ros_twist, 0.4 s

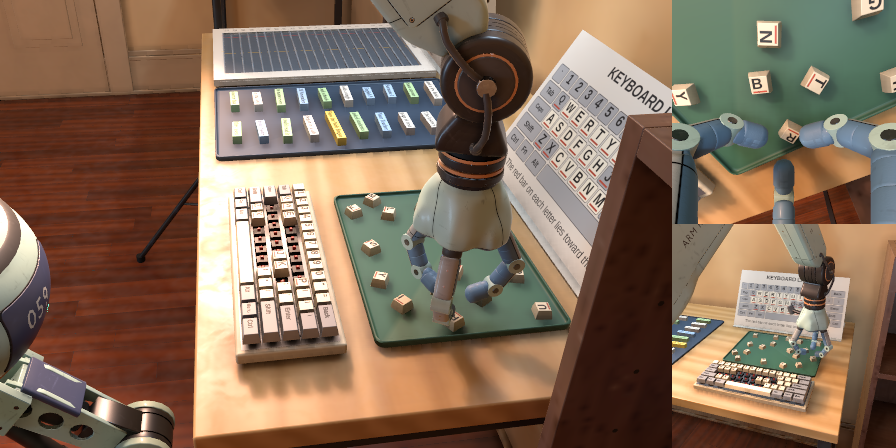R 499 -110 30, 0 0 -100, 56 -83 0, 29, tips 0 -23 133, 19 11 133, -20 11 133. Base. Camera 325 -637 480, 8 83 -55, 100 -9 1

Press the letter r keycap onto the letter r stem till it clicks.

twist: {linear: {x: 0.000, y: -0.002, z: -0.013}, angular: {x: 0.00, y: 0.00, z: -0.02}}
gripper: {position: 0.029}
thumb: {thumb_x: 0.000, thumb_y: 0.000, thumb_z: 0.000}
index: {index_x: 0.000, index_y: 0.000, index_z: 0.000}
middle: {middle_x: 0.000, middle_y: 0.000, middle_z: 0.000}
cmd_vel: {linear: {x: 0.000, y: 0.000}, angular: {z: 0.000}}
